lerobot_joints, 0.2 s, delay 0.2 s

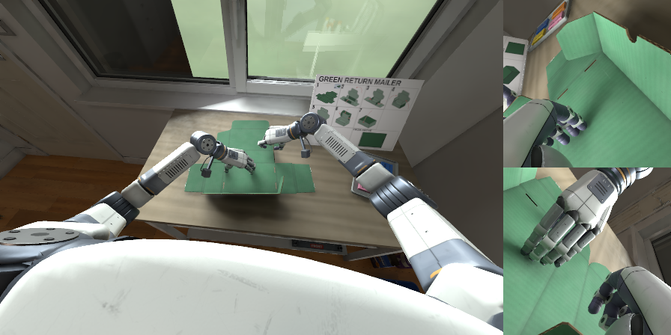R joints 52 19 -60 69 88 -56 -73, 600 17 800, 23 19 -95, -14 98 16, 20, tips 17 21 108, 17 69 108, 6 44 74, -10 40 66, -21 40 59. L joints 23 35 -36 99 67 -67 -54, 486 128 754, 12 -2 -99, -13 99 -3, 93, tips 12 10 123, 18 -98 125, 4 -98 125, -12 -93 122, -28 -94 107. Torso joints 678. Base. Head 10 57. Camera 115 12 1377, 54 9 -84, 17 -99 0
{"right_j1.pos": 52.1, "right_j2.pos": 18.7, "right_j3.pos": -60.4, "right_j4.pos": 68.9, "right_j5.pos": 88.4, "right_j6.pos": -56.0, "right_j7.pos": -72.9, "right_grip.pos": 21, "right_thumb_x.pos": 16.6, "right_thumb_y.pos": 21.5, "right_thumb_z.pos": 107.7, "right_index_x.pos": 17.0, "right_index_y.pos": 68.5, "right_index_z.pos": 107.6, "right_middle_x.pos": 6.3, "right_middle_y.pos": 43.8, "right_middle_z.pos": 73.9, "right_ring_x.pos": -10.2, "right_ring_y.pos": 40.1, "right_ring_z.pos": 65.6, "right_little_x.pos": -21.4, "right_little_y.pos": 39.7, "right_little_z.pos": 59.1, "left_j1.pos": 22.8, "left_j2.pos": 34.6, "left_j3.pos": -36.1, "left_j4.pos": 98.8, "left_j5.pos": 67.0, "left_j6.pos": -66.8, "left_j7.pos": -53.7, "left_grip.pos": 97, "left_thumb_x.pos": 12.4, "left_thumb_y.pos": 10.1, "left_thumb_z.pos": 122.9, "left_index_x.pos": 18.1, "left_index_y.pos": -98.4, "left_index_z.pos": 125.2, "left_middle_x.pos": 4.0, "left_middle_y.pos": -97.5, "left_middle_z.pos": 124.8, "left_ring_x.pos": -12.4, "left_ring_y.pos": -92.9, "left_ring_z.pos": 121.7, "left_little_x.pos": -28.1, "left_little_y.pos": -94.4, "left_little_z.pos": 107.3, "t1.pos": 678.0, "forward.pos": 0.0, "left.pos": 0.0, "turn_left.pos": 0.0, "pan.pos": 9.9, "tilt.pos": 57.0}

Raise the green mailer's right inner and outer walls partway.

{"right_j1.pos": 53.8, "right_j2.pos": 26.3, "right_j3.pos": -58.8, "right_j4.pos": 69.0, "right_j5.pos": 100.1, "right_j6.pos": -71.2, "right_j7.pos": -81.4, "right_grip.pos": 29, "right_thumb_x.pos": 15.7, "right_thumb_y.pos": 16.9, "right_thumb_z.pos": 106.5, "right_index_x.pos": 16.1, "right_index_y.pos": 76.4, "right_index_z.pos": 107.6, "right_middle_x.pos": 6.3, "right_middle_y.pos": 43.8, "right_middle_z.pos": 74.0, "right_ring_x.pos": -10.4, "right_ring_y.pos": 40.2, "right_ring_z.pos": 65.8, "right_little_x.pos": -21.3, "right_little_y.pos": 38.8, "right_little_z.pos": 59.5, "left_j1.pos": 23.1, "left_j2.pos": 33.8, "left_j3.pos": -37.6, "left_j4.pos": 96.9, "left_j5.pos": 65.6, "left_j6.pos": -67.3, "left_j7.pos": -53.9, "left_grip.pos": 81, "left_thumb_x.pos": 14.6, "left_thumb_y.pos": 3.1, "left_thumb_z.pos": 124.6, "left_index_x.pos": 20.7, "left_index_y.pos": -96.5, "left_index_z.pos": 125.5, "left_middle_x.pos": 4.0, "left_middle_y.pos": -97.7, "left_middle_z.pos": 125.2, "left_ring_x.pos": -12.4, "left_ring_y.pos": -92.5, "left_ring_z.pos": 121.7, "left_little_x.pos": -28.1, "left_little_y.pos": -94.3, "left_little_z.pos": 107.3, "t1.pos": 676.1, "forward.pos": 0.0, "left.pos": 0.0, "turn_left.pos": 0.0, "pan.pos": 10.0, "tilt.pos": 56.9}
